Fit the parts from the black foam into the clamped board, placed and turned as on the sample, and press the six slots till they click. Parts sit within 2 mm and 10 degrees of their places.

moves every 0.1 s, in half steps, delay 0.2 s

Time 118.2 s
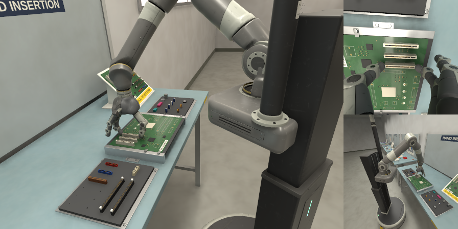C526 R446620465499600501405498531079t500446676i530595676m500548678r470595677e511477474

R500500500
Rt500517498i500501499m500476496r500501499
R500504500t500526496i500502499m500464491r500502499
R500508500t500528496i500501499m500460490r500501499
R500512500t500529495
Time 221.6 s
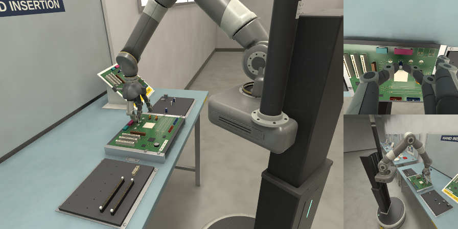C526 R450615494500600500531500595008t500484676i530601674m500515678r470596676e513473472

R502506500
R500506500
R500506500
R500506500
hold
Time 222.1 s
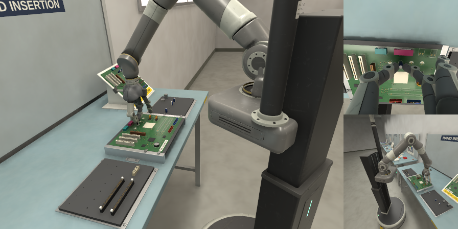C526 R450617494499600500531500595008t500484676i530601674m500515678r470596676e513474473

hold
hold
Rt500503499i500503498m500495498
Rt500501500i500501500m500499500
Rt500498500m500502500
Rt500497500m500503500
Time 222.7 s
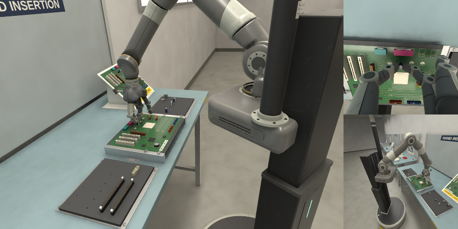C526 R450618494499600500531500595008t500483676i530601675m500515678r470596676e513475473

Rt500496500m500504500
Rt500492500i500507496m500508500r500508496
Rt500490500i500513491m500509500r500517490
Ri500511492r500518489
Ri500510493r500516489
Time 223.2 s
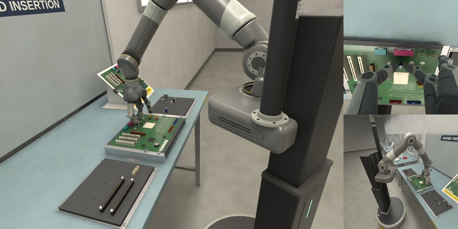C526 R450618494499600500531500595020t500478676i530605672m500521678r470599675e513475473

Ri500512491r500514490
Ri500510491r500511492
Ri500507494
R500496500
R500488500i500505496r500501499e510496504
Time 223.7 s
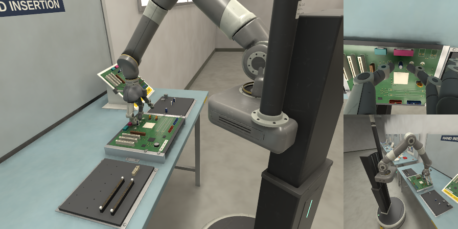C526 R450618494499600500531500595032t500471676i530620661m500526678r470623659e513475473

R503480507500496500500r500501499
R507472519500490500500
R514470541500482500500
R522474566500470500500
R530478588498460500500
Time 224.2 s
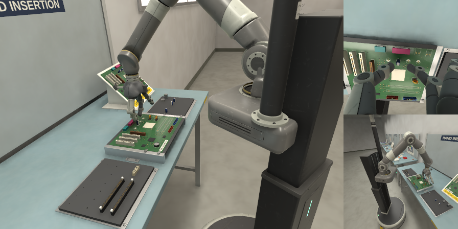C526 R451613497499600500526500597032t500471676i530623658m500526678r470624657e516473474

R536482603498452500500
R537488611500448500500
R538492614500448500500
R538496614500446500500
R538498614502446500500
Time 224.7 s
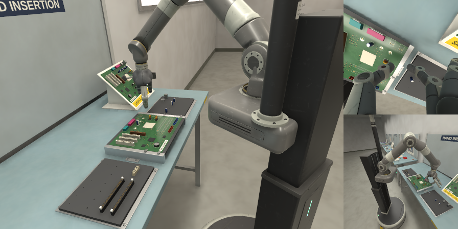C526 R460608524499600499483500599032t500471676i530623658m500526678r470625657e526475486

R538502614502448500500e536542554
R537506611500446500500e533550556
R539510612500446500500e527554549
R539512612502448500500e521558544
R537516609502448500500e515566543
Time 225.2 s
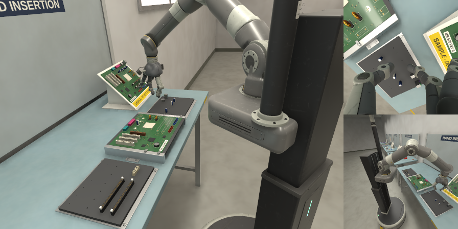C526 R470608555500600499436501577032t500471676i530623658m500526678r470625657e536486502

R535520607502448500500e510574540
R533528597502454500500
R526534579502464500500
R518532554502476500500
R508530526502486500500
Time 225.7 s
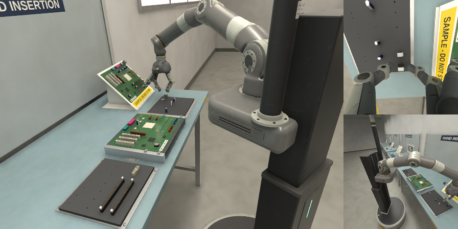C526 R480614584500600499408500540032t500471676i530623658m500526678r470625657e539506513

R503520509
R500508502
hold
hold
hold
hold
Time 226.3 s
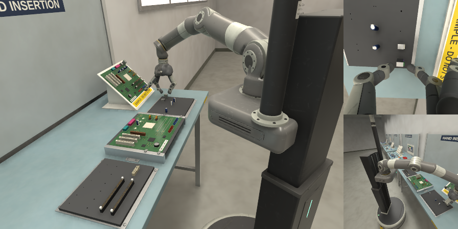C526 R482620589500600499405500531032t500471676i530623658m500526678r470625657e538516516

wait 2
R500506500
R502514500
R502516500500498498500
R500516500
R498512500
R500508500
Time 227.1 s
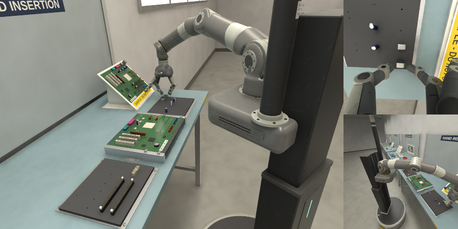C526 R482622590500600500405500531032t500471676i530623658m500526678r470625657e538518516

R500502500
hold
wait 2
Rt500505500m500496500
Rt500506500m500495500
Rm500495500
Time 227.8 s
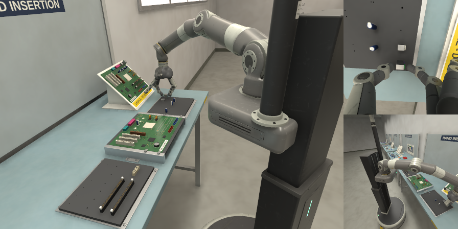C526 R482624590501600500405501531032t500471676i530623658m500526678r470625657e537519516

Rt500506500m500495500
Rt500506500m500495500
Rt500502499m500498499
Rt500503498i500499500m500493497r500497503
Rt500505498i500495504m500490496r500493506
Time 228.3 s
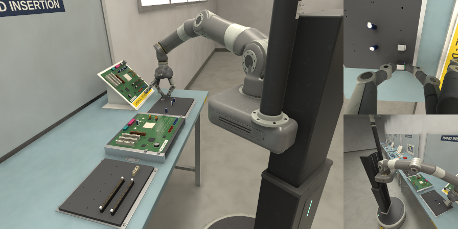C526 R482624590500600500405501531021t500477676i530623658m500522679r470625657e537519516

Rt500505498i500491507r500493506
R500494500t500506498i500493506r500492506
R500486500i500495504r500492506
R500480500i500498502r500492506
R500476498r500492505
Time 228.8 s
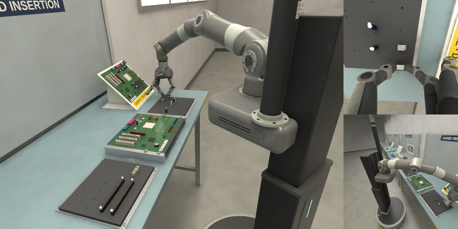C526 R482623590501600500405501531020t500478676i530612668m500521678r470618663e537519516

R494472485i500498501r500492505
R485468467i500497502r500492505
R471468441i500496503r500492505
R459470416
R453476401i500499501r500497502e501434472
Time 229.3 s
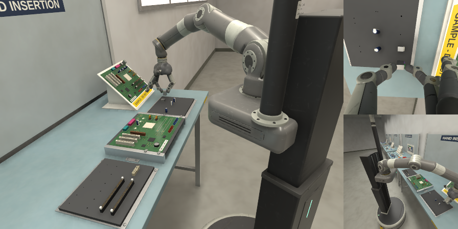C526 R480616586500600500405500531020t500478676i530608670m500521678r470606671e538511515

R452482397i500502499
R452486397
R452490395r500501499
R450494395
R452498397
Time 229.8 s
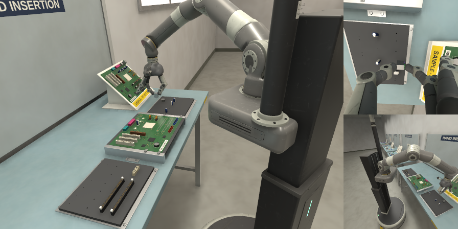C526 R468610560500600500405500531020t500478676i530607671m500521678r470600675e536494507

R450502397r500498501
R452504397e474482473
R458508408
R467514430
R479516456
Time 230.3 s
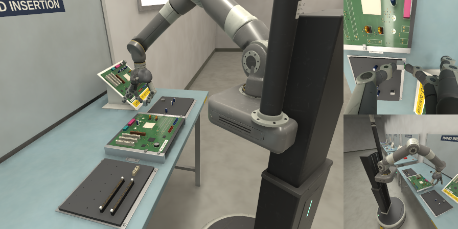C526 R454610530501600500405501531020t500478676i530608670m500521678r470600675e529485497

R489516478
R497512493
hold
hold
hold
